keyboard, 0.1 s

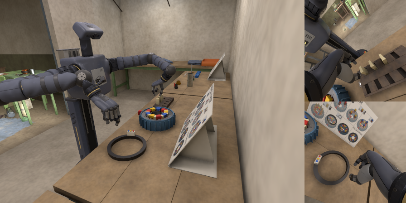R -190 337 635, 0 100 0, 93 0 -37, 18, tips 15 23 124, 15 70 126, 7 44 74, -10 41 66, -21 39 59. L 25 399 1180, -4 100 1, 92 4 -39, 18, tips 15 -24 124, 15 -69 125, 6 -43 74, -10 -40 66, -21 -39 59. Base. Camera 505, -1 36 93, 100 4 0

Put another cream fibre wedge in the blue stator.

R> x1 L> f1 w1
